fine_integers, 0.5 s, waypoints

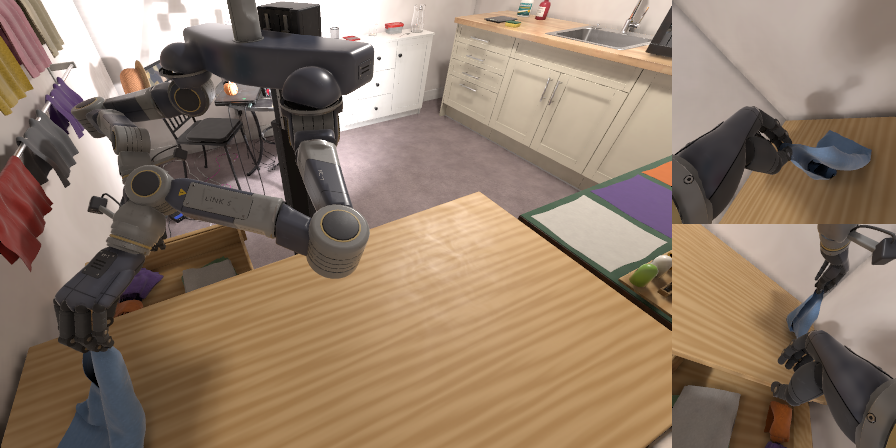R 390 -32 933, 11 13 -98, 64 75 17, 29, tips 15 25 125, 21 69 125, 4 69 125, -13 70 122, -28 72 109. L 595 174 1013, 39 9 -92, -89 -22 -40, 0, tips 16 -43 122, 21 -56 124, 4 -58 124, -13 -56 122, -27 -58 109. Base. Camera 578 621 1449, -60 -44 -67, -57 82 -3
38976,-3215,93279,10653,28822,2548,2906,1481,2472,12452,2115,6875,12538,377,6880,12541,-1264,6976,12188,-2792,7178,10941,59497,17363,101262,-22021,17266,-3610,0,1550,-4264,12175,2108,-5617,12364,401,-5843,12382,-1263,-5555,12184,-2742,-5761,10942,0,0,0

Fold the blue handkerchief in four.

38972,-3230,93292,10653,28820,2542,2913,1495,2464,12455,2113,6881,12536,380,6887,12538,-1261,6982,12185,-2786,7158,10941,58605,15353,106759,-19894,19256,-4756,0,1621,-4485,12092,2095,-5436,12301,403,-5915,12392,-1264,-5548,12186,-2736,-5757,10943,-20,-1,0
